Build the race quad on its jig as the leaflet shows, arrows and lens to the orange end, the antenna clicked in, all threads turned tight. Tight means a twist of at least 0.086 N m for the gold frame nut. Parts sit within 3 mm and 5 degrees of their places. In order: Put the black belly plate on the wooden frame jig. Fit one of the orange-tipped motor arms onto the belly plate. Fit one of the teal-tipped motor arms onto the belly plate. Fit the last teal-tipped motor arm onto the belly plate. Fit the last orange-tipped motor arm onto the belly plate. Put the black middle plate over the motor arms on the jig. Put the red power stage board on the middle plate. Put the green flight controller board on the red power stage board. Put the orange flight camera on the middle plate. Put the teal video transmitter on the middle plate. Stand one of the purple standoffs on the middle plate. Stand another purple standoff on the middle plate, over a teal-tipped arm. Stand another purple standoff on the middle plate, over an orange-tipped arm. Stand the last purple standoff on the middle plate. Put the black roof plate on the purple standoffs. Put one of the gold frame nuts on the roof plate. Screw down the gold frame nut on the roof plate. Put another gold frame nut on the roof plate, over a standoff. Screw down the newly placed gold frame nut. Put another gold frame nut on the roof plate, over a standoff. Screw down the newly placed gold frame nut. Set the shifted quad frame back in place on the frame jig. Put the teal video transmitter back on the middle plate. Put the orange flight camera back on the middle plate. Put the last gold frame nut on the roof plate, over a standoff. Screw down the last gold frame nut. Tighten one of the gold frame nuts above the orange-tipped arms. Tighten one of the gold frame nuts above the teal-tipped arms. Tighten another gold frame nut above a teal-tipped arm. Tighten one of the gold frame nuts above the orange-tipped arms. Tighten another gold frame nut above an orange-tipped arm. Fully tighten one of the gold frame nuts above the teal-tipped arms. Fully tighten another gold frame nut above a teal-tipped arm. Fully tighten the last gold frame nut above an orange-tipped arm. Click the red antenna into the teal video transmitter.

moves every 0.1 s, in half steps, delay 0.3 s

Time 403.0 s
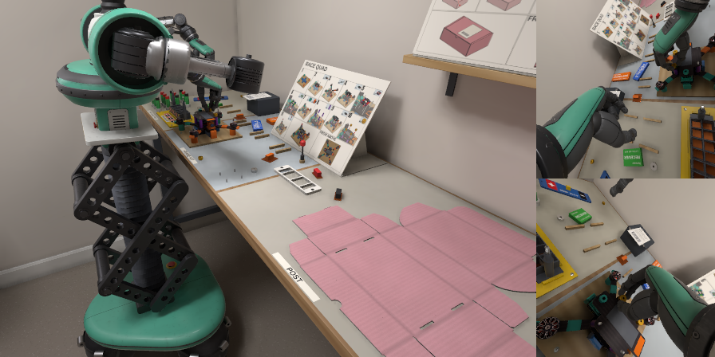C527 R443596589499600501571500570007t515535624i523557625m506558624r490542556l478542551e484548508 L433574642500600500407500538021t515478625i515428625m506457574r490460566l478461560e331529632

Rt501506498i500497499m500497499r500501500
hold
R500498500498500499500
hold
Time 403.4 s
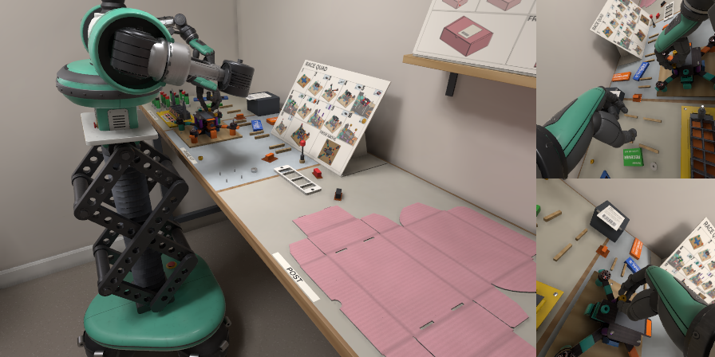C527 R443596589500600501591500541007t515535624i523557625m506558624r490543556l478542551e478552515 L433574642500600500407500538021t515478625i515428625m506457574r490460566l478461560e331529632

Rt501504499i499498499m500498499
Rt500501500i500499500m500499500
Rt500499500i500501500m500501500
Rt500499500i500501500m500502500
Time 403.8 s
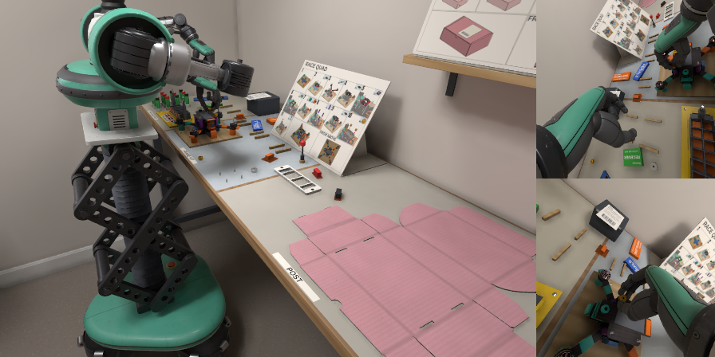C527 R443596589500600500592500540009t515534624i524558625m507558625r490543556l478542551e478552516 L433574642500600500407500538021t515478625i515428625m506457574r490460566l478461560e331529632

Rt500498500i500502500m500502500
Rt500498500i500503500m500503500
Rt500497500i500504500m500504500
Rt500497500i500504500m500504500r500499502l500499501
Rr500498506l500498505
Rt500498500i500502500r500499504l500499503
R500498500500494500500m500501500r500498506l501498504
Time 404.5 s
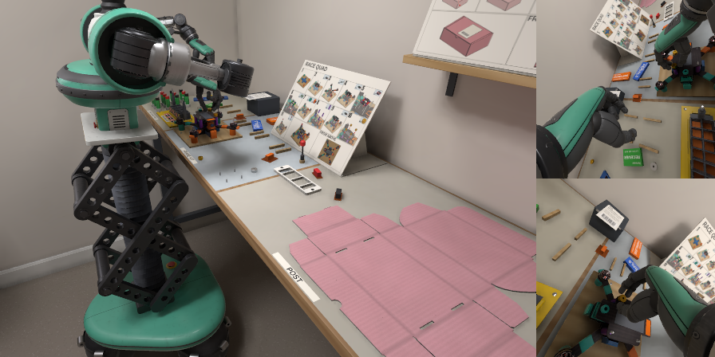C527 R443596589500600500591500540017t515531624i524562625m507563625r490543556l478542551e478552516 L433574642500600500407500538021t515478625i515428625m506457574r490460566l478461560e331529632

R500498500500474500500r500499505l501498503e518484483
R500500500500448500500r500498503
R501500498500418500500r500500502l500500502
R502500496500398500500e555470423
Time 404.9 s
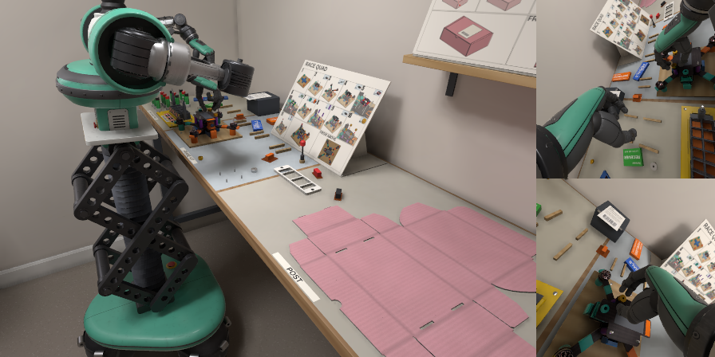C527 R443596589500600500590500544021t515529624i524565625m507565625r490541563l479539556e478552516 L433574642500600500407500538021t515478625i515428625m506457574r490460566l478461560e331529632

R502498496500390500500
R501498498501390503500l500500501e537470427
R500498500501394503500
R500498500501400503500e517456468
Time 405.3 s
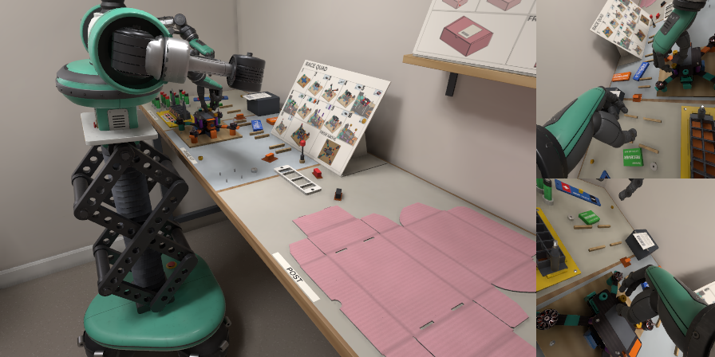C527 R443596589501600499547500588021t515529624i524565625m507565625r490540566l479539559e487546505 L433574642500600500407500538021t515478625i515428625m506457574r490460566l478461560e331529632

R502498501501408503500
R504496502502414501500
R502498501502414501500
R499498502501410503500
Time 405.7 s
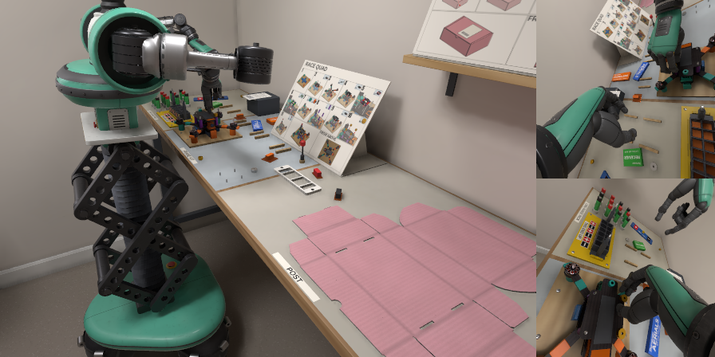C527 R443596588501600499473501596021t515529624i524565625m507565625r490540566l479539559e493539493 L433574642500600500407500538021t515478625i515428625m506457574r490460566l478461560e331528632

R499500502499406502500
R497500501500400500500
R497500501500392500500e460510580
R497500501500388500500
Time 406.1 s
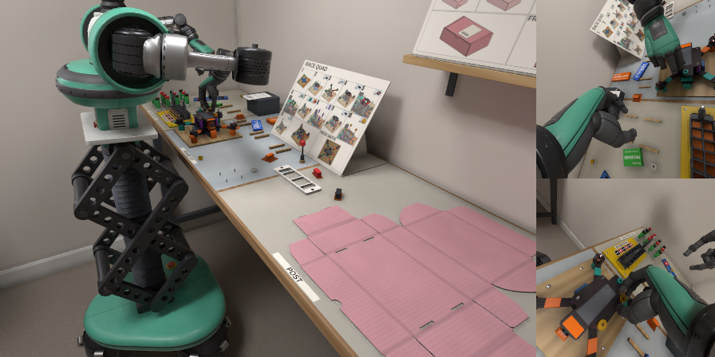C527 R443596589500600500420500560021t515529624i524565625m507565625r490540566l479539559e492540496 L433574642500600500407500538021t515478625i515428625m506457574r490460566l478461560e331528632

R499498502500392500500
R500498500500410500500e444484579
R500498500499432497500
R500500500499462497500
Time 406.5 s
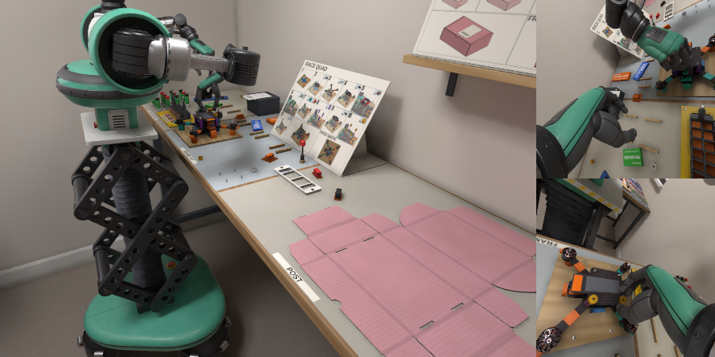C527 R443596589500600500401500486021t515529624i524565625m507565625r490540566l479539559e483543512 L433574642500600500407500538021t515478625i515428625m506457574r490460566l478461560e331529632

hold
hold
hold
R501500498t500501500i500499500m500499500
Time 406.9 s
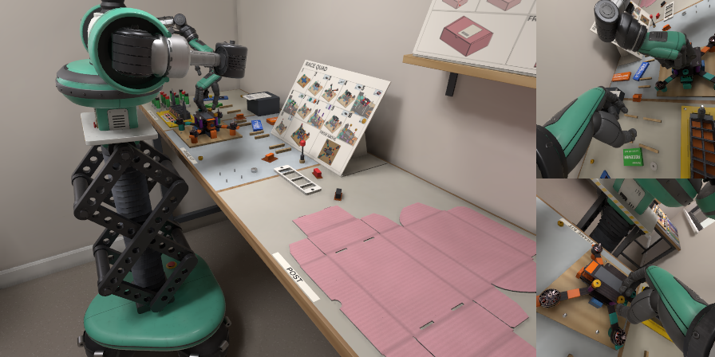C527 R443596589499600500415499447021t515529624i524565625m507565625r490540566l479539559e474541524 L433574642500600500407500538021t515478625i515428625m506457574r490460566l478461560e331529632

Rt500504500i500496500m500496500
R500502500
Rt500504500i499496500m500496500
R500500500t500499500i499496500m500496500
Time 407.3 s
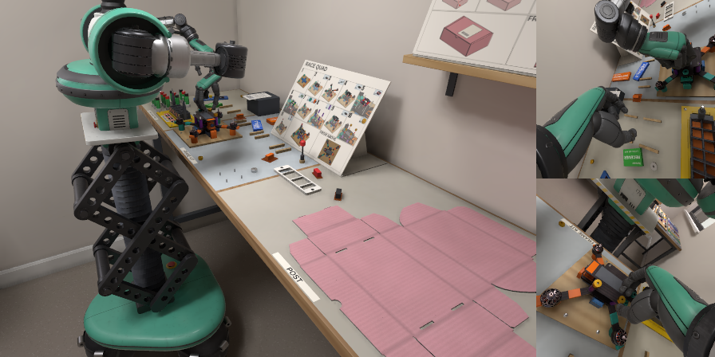C527 R443596589500600500415500447020t515529624i524564625m507565625r490540566l479539559e474541525 L433574642500600500407500538021t515478625i515428625m506457574r490460566l478461560e331529632

R500498500500502500500t500498500i500496500m500496500
R499498497500522500500t500502500i500501500m499500500
R499500497500546500500t501508498i500499499m500499499r500500499l500501499
R501500498500576500500t501512497i499497499m500497498r500500497l501500497e549510438
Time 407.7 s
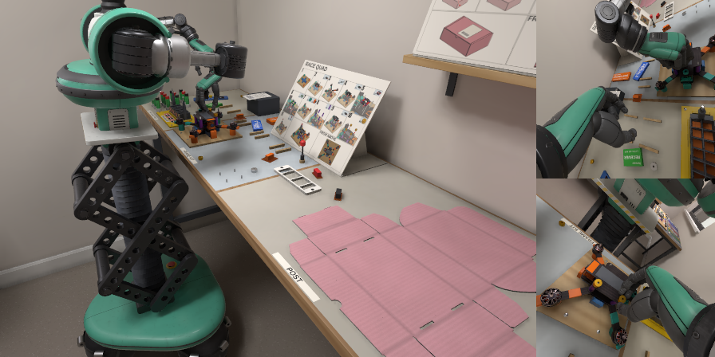C527 R443596589500600500415500447013t515531624i523559625m507559625r490540566l479539559e474541525 L433574642500600500407500538021t515478625i515428625m506457574r490460566l478461560e331529632

R503500499500598500500t501512497i499496499l501501497
R502500496502610501500r500500497e559502407
R500500496502610501500i499495499m499497499r500500497l501500498
R499498497502604501500t503508498m499496499l500500498
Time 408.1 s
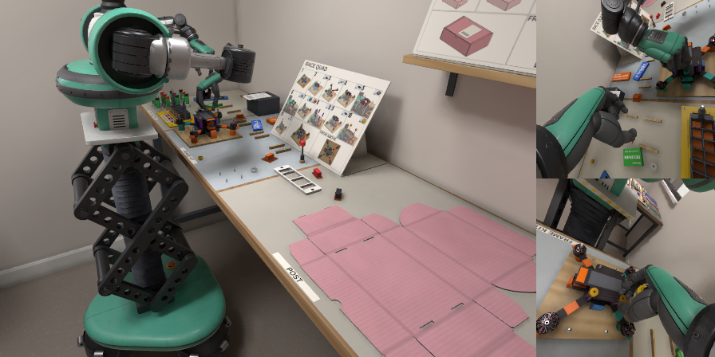C527 R443596589501600499401501487009t514534624i523559625m506558624r490540564l479539557e480543517 L433574642500600500407500538021t515478625i515428625m506457574r490460566l478461560e331529632

R498500499502598501500i499494498r500500497l500500498
R500500500502592501500l500500498
R498500499500586500500r500501497l500501498e512482473
R498500499500586500500e504512484
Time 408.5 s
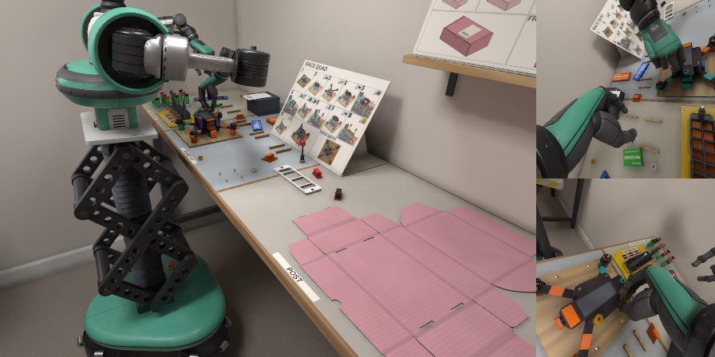C527 R443596589500600500420501560008t514535624i523559625m506557624r490540560l479540555e490541499 L433574642500600500407500538021t515478625i515428625m506457574r490460566l478461560e331528632

R498500499500590500500
R500500500501596498500t502509497r499501499l500501498
R500500500501602498500
R499498502501608498500
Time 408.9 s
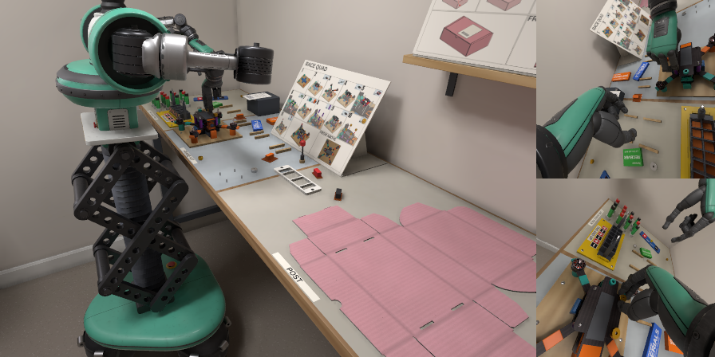C527 R443596588500600499473501596007t515535624i523558625m505557624r490541558l479541553e493539493 L433574642500600500407500538021t515478625i515428625m506457574r490460566l478461560e331529632

R499498502501610498500r500501499
R499498502499612497500
R499498502499596497500e446526576
R497498501499572497500
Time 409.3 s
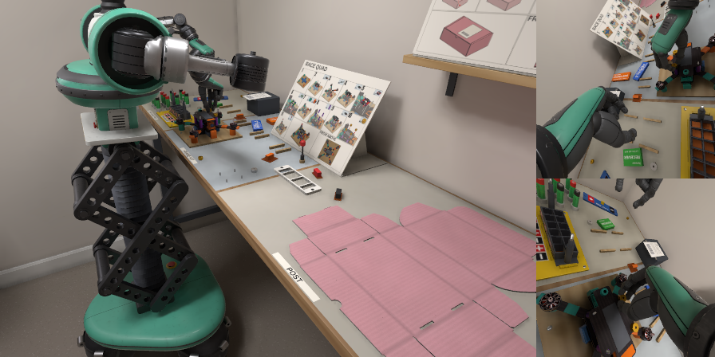C527 R443596589499600500547500589007t515535624i523558625m505557624r490542557l478541551e490545499 L433574642500600500407500538021t515478625i515428625m506457574r490460566l478461560e331529632

R498498499498544499500
Rt501508497r500501500
R501498498498504499500t500505499i499496499m501498499
Rt500504499
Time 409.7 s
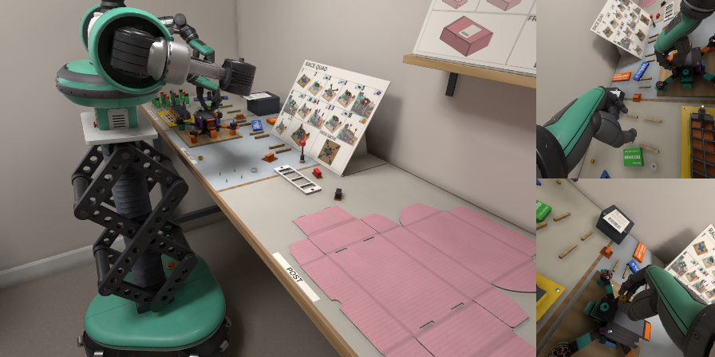C527 R443596589500600501590500545007t515536624i523558625m505557624r490542556l478541551e480551514 L433574642500600500407500538021t515478625i515428625m506457574r490460566l478461560e331528632

hold
Rm500499499
Rt500504499i500498499
Rt500501500i500499500m500499500
R500498500t500499500i500501500m500501500
Rt500498500i500502500
Rt500498500i500502500m500502500
Rt500497500i500503500m500503500
Rt500497500i500504500m500504500
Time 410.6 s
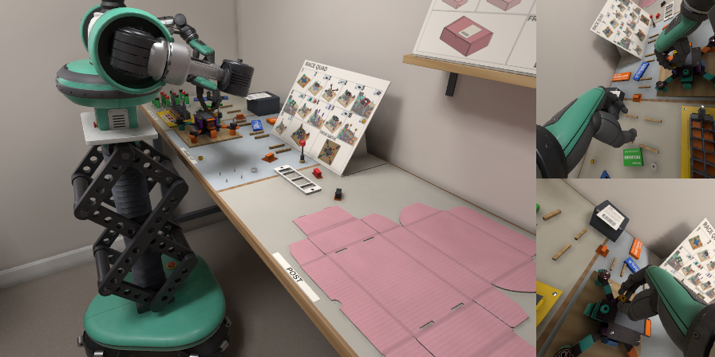C527 R443596589500600500591500541010t515534624i524559625m506558625r490543556l478541551e478552516 L433574642500600500407500538021t515478625i515428625m506457574r490460566l478461560e331528632

Rt500497500m500504500r500498503l500500502
Rm500504501r500499503l500499503
Ri500501500r500498507l501498506
R500498500500494500500t501499500i500501500r500499505l500499503
